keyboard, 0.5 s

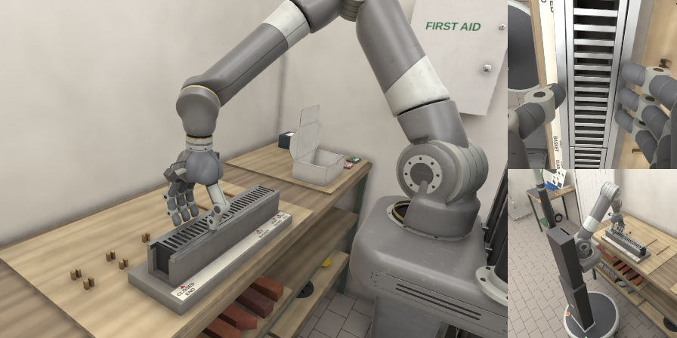R -107 391 699, 0 100 0, -84 0 55, 59, tips 0 -42 176, 30 40 178, 0 40 179, -30 40 178. Base. Camera 542, 2 35 94, 100 -7 0

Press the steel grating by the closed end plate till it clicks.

> r1 x30 thumb 0 8 -1 index 0 -6 0 middle 0 -7 0 ring 0 -6 0
